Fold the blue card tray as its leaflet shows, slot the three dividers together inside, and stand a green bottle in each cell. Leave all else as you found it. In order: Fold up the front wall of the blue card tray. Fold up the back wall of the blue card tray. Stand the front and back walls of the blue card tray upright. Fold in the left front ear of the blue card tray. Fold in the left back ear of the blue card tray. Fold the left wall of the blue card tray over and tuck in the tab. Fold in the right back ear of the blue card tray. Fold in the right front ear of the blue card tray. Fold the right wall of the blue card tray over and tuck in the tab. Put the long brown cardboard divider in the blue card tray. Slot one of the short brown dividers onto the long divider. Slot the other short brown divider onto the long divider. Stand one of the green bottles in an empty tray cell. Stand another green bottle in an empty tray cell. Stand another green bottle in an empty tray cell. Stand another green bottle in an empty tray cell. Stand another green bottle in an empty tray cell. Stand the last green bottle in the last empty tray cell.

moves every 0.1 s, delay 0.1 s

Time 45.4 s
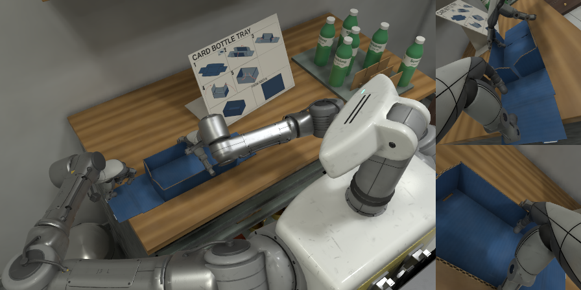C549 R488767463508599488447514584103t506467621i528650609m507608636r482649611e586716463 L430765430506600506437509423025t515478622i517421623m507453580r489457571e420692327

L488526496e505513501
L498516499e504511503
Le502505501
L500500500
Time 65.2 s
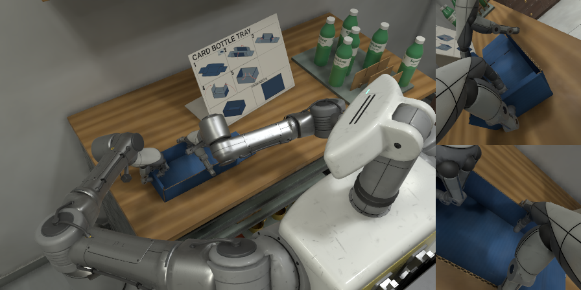C549 R488768463508599488447514583103t506470624i529653607m507610635r483654608e586716463 L455769446500600502416501446001t517464623i521443619m507450565r489454560e427694351

Ri500495506r500492508 Lt503475489
Rr499489510 Lt503475489
Lt503475489
Lt503475489
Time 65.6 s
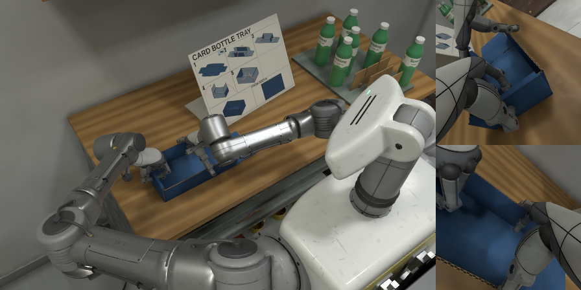C549 R488768463508599489447514584103t506467621i530654606m508609635r483653609e585716463 L455769446498600502416499446001t517464622i525443619m507450565r489454560e427694352

Lt503475490
Rt500500501i498494506r499500501 L495522495499500497500t503474490
Ri497491508r498499501 Lt503474490
Rt500500501i497489510 L495522495499500496500t503475490
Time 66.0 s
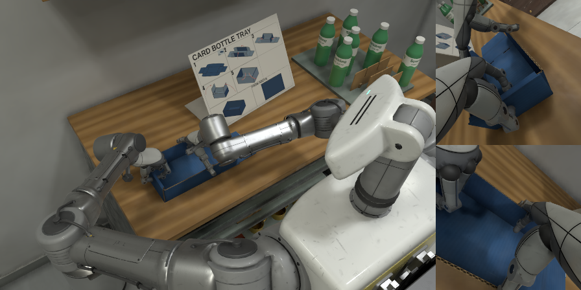C549 R488768463508599488447514583103t506468622i529654606m508609635r483653609e585716463 L455769446498600502416499446001t517464622i525443619m507450565r489454560e427694352

Rt500501500i497490509r498493506 L495519495501500492500t503475490
Rt500501500i498494506r498492508 L494515495504500488500t503474489
Ri498496505r499491509 L493514494506500485500t503474489
L493514494507500484500t503474489i497509494
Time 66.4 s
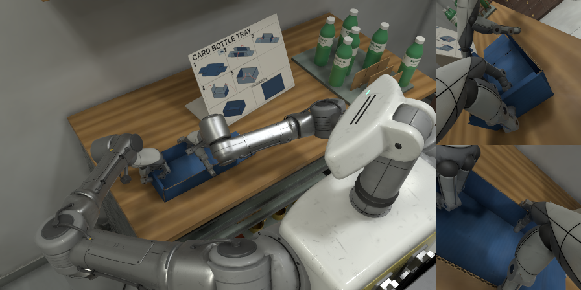C549 R488768463508599488447514583103t506468622i528651608m507609635r482652609e586716463 L455769446503600505416506446002t517465623i525443620m507450566r489454560e427696350

Rt500501501i501498503r501499502 L494517495505500488500t503474488
Ri501494506r501498502 L494521495t503474488
Ri501490510r502496503 L495523496499500497500t503474488i500511493m500503500e505510502
Rt500502502m500504499r501497503 L496524496497499499500t503474488i501511492m500503500
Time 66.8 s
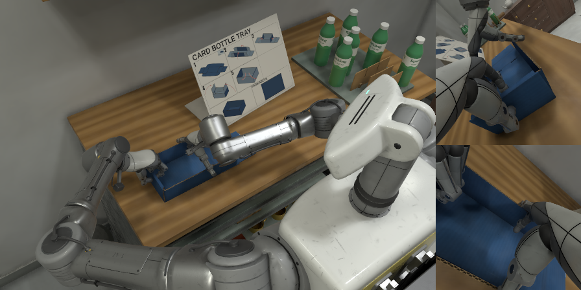C549 R488768463508599489447513583103t506467622i529655605m508609635r482655607e586716463 L455768446515598513417520448003t517465623i521443620m507448569r489454560e427700346

Rt500503502i500489511r500494505 L496524496496499500500t503474488
Rt500503502i499489511r499493507 L496524496496500500500t503474489
Lt503474489
Rt500498499i498496504r499500501 Lt503474489m500503500
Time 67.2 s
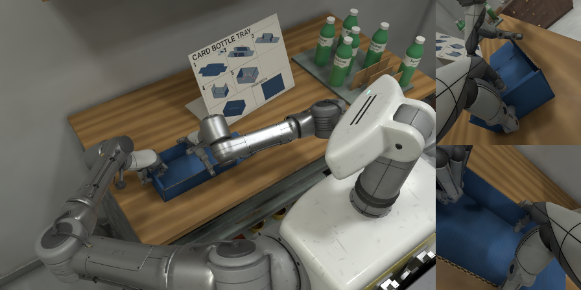C549 R488768463507599489447514584103t506469624i530653607m508608635r483652610e586716463 L455768446510599510416514447003t517465622i521443620m506449568r489454560e427698348

Ri498494506r499500501 Lt503474489i502510493
Ri497493507r498499501 Lt503474489
Ri497490510r499495505 L496522496498499497500t502478491i500509494m500502500
Ri497489510m500502499r499493506 L497514496496499500500t501490497i497504497m500501500
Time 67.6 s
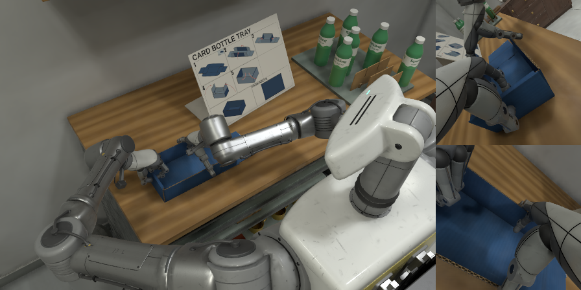C549 R488768463507599489447513584103t506470624i529653607m508609635r482655607e586716463 L455769446510599510416514447003t517465622i525443620m506449568r489454560e427697348

Rt500497498r499492507 L498504495493499504500t500501500i497500500m500500501
L498499496494499504500
Rt500499499i501500501r501501500 L499496496497499501500i499500500
Ri502499502r502502499 L499495497499499500500t500502500i500500499
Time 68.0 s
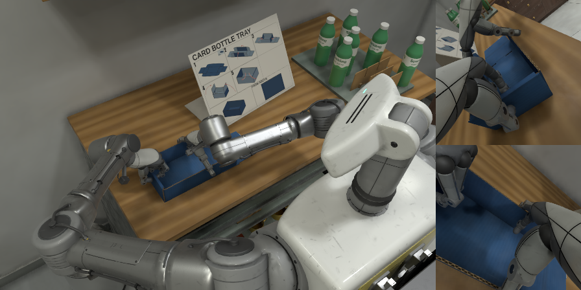C549 R488768463507599490447512584103t506468622i527650610m507606636r481651611e586716463 L454768445504600504416505446003t517464622i522441621m506448568r489454560e426694349

Rt500502502i503497504r503501500 L500494498499500501500t500503500i500498499m500501501r500501501
Rt500505504i502491509r503498502 L500486499t499506500i499494499m500502503r500501503
Rt500504503r503495505 L501477500498500502500t498509500i497487501m500503507r500502506
Rt500499499i501492508r501494506 L507474503498499502500t498510500i496484502m500502507r500502507e497482506
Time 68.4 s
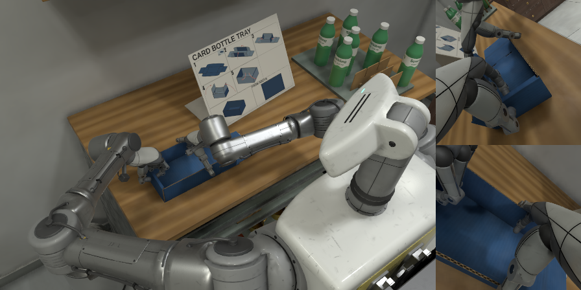C549 R488768463507599489447513584103t507472626i530655605m507607635r483655608e586716463 L454765445502600502416503445009t517468622i521436621m506450570r489455561e425692349

L516478507499497502500t498511501i497486502m500502507r500501506e499485510
L527485513499495501500t498511504i498489504r500501505e502491512
Rt500497498i498501498r497500500 L536492517499494500500t497514508i499490507m500501503
Rt500499500i498503496r496500499 L534504516500494500500t498510508i500493507r500500502
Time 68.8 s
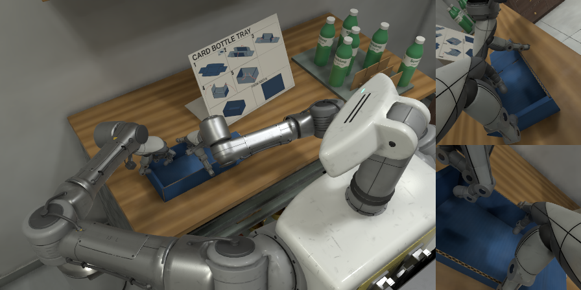C549 R488768463506599490447512584103t506469623i530654606m507604636r483652610e587717463 L460756447499600500419499442029t514481624i517418624m506453578r489456569e424685351

Rt500499500i497504495r496501498 L525517511501496500500t498508505i500494506
Rt500501500i498504495 L514531505501498500500t500501501
R502507499t500499500i500501499r498496503 L505540502t500499499
R501493501497500498500i502496506r500492508 L500539500t500498500
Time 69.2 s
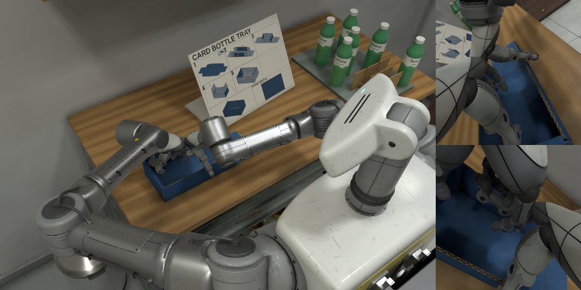C549 R488768463506599490447512584103t507472625i527659600m507610635r481655607e586717463 L470759452499600500422499437044t512492631i516410632m506453580r489457571e428690357

R500475502498500499500 L501532499
R500462504499501500500t499494497i501492510r503498504e496481510 L501525499e507512504
R502458503500500500500m500499500e496478511 L502521499
R506464506500496500500t499493495r501503498 L500515498
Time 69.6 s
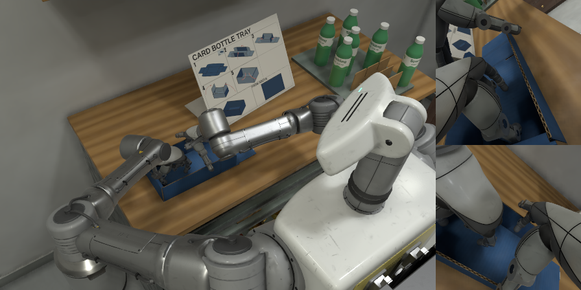C549 R488760464507599489447513584103t507475627i529655606m507611634r481649613e586713465 L471775453500600500422500437043t512490631i516409632m506453580r489457571e431697358

R506479508500495499500t499492495i500499500r500501498 Li500499500
R497514499500502500500i500501498 L501500501t500500499
hold
Ri500504495
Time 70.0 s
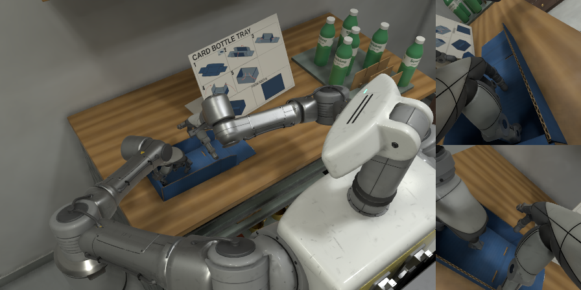C549 R489753465507599490445513583103t506468623i528649611m507610634r482651611e586709467 L471775453499600500422499437042t512490631i516409632m506453580r489457571e431697359

hold
R503499498500500500500 Lt500500501
R505492502500498500500 L501503497i499500501
R510479507499493500500 L501510496500499500500
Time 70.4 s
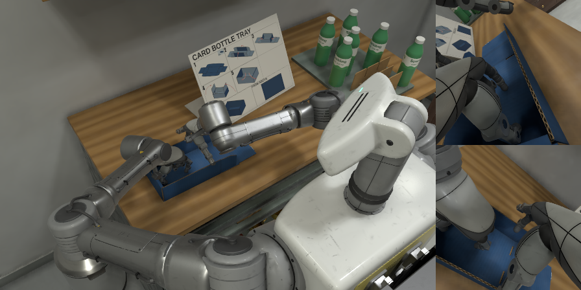C549 R488755464507599489447513584103t506468622i528650611m507610634r482652610e586711466 L471776453500600500422500437043t512490631i516408632m506453580r489457571e431697358

R511475508499492500500 L501513494
R507486505 L501514494
hold
hold
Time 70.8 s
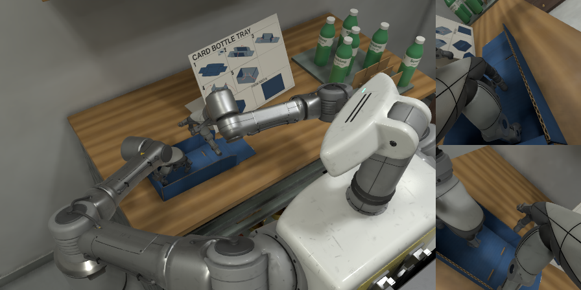C549 R491748466508599489440513579103t506468622i528650610m507610634r482652610e590706470 L471775453499600502422500437043t512489631i515408633m506453580r489457571e431698358

Lt500501500i501501500
hold
hold
Rt500502502i498498502m499493500r500498502
Rt501509505i494486512m498467492r500478514 Li501502501
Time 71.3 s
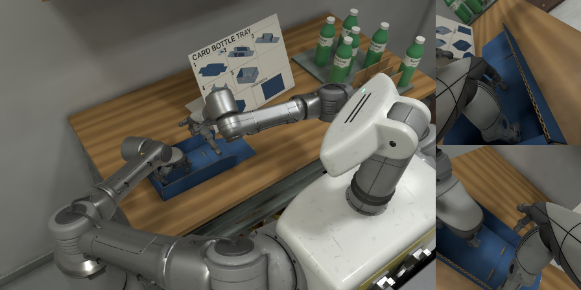C549 R491748467508599489440513579103t506468622i528650610m507610634r482652610e590706470 L471776453499600501423500437043t512489631i516407632m506453580r489457571e431698358

Rt502515507i490473519m498445470r503423514
Rt502516506i491471517m500449452r506398477
Rt502513506i497477512m500471459r506421450 Lt500502501i502503501
Ri497488504m501492476r504468450
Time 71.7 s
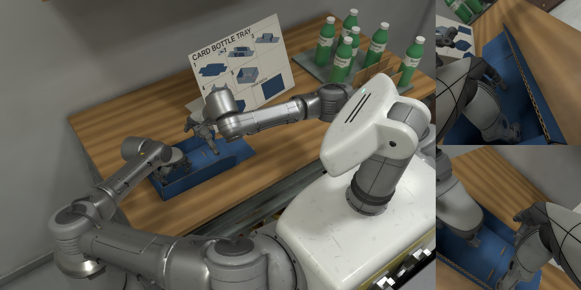C549 R491748466508599489440513579091t508482630i519624630m505555606r486575623e590706470 L471776453499600501423500437043t512489631i516407632m506453580r489457571e431698358

Rm501498492
Ri498500500m500500496r500500492
R500500501500498500500t500501500i499493501m500500498r500500497
R502501506501492500500t501505501i500489502r500500498e507493505
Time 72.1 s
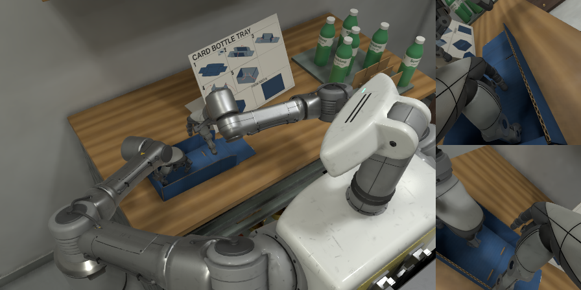C549 R491748467508599489440513579073t509490633i517612634m507547582r489543573e590706470 L471776453499600501423500436043t512490631i516408632m506453580r489457571e431698358

R504502512503486500500t501508501i500487501 Li502503501
R505502514504482500500t502510501i500489500
R505502515503481500500t502510500i500489496
R505502514503481500500t502510499i500490493
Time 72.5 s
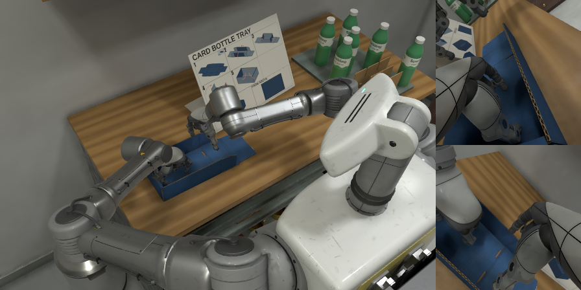C549 R493749471510599494427511568058t510498634i516598636m506547581r489543571e594703472 L471776453499600501423500436043t512490631i516408632m506453580r489457571e431698358

R505503514503481501500t502509496i500490490 L500514495
R505503514503481501500t502509493i500491491 Li502503501
R505503514503482501500t503510491i500496495
R504502514503482500500t502510491i500496498
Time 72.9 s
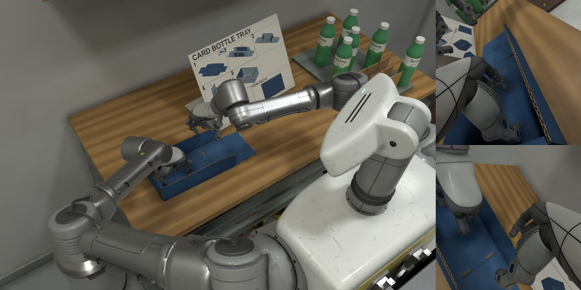C549 R495750477510599502411508545038t512511631i516583625m506547581r489543571e601700475 L471776453499600501423500436043t512490631i516408632m506453580r489457571e431698358

R505503515503482500500t501507498
R505502514503481501500t500508501i502490497m500500497r500500498e510487505
R505502514503482501500t499497500i500499500m500500499r499500500e509486505 Li502504500
R505502514503482500500t500499498r500500501e506485505 Li501504500
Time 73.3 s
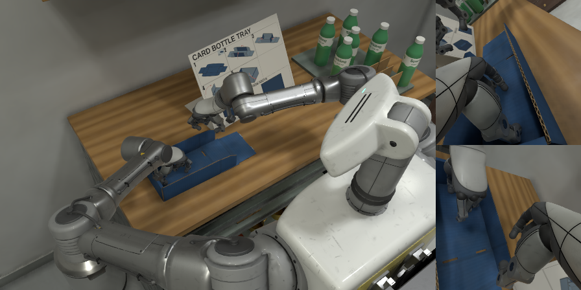C549 R497751483508599509402506521025t515521625i517578623m506547580r489543571e605695477 L471775453499600501423500436043t512490631i516408633m506453580r489457571e431698358

R505503514503482500500t500499497m500500502r500500501 Lt500502500
R505503515503481500500t500501499i500501500m500500501 Li501504501
R505502514503481500500t500507499i501491498m500500499r500500498
R505502514504481500500t500502500i500501500m501500500r500500499
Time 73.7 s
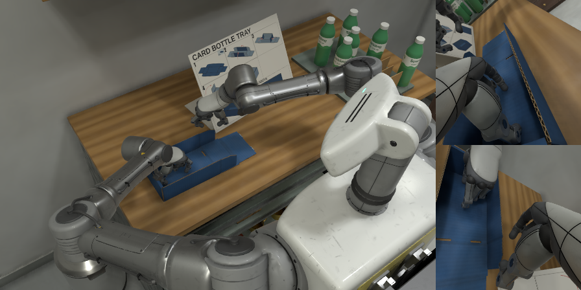C549 R499752490505599516400506494026t515520622i517579623m506547580r489543572e608689478 L471776453499600501423500436043t512491631i516408632m506453580r489457571e431698358

R505503514504482500500i500502501m500500501r500500501
R505503515503482500500m500500501r500500501 Lt500500501
R505503515503481500500
R505502514503481500500
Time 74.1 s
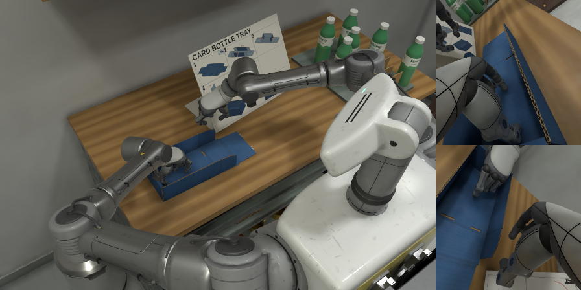C549 R501753495501598521404507471023t515523622i517578623m507547580r489543571e608685480 L471776453499600502423501436043t512491631i516409632m506453580r489457571e431698358

R504502512503483500500
R502501508502489500500
hold
hold
